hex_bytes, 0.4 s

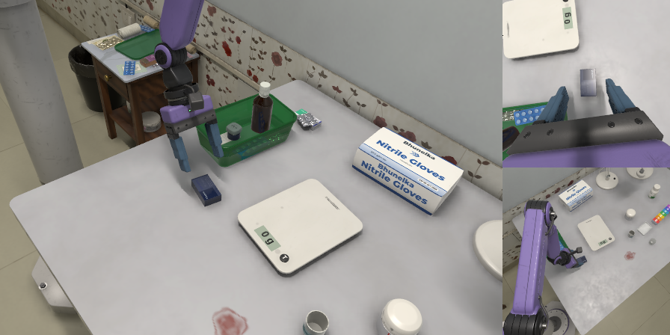R -59 591 632, 30 87 -39, -79 0 -61, 70. Camera 680, 5 69 72, 100 -8 0

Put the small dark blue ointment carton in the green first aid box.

7F881486E800800800400
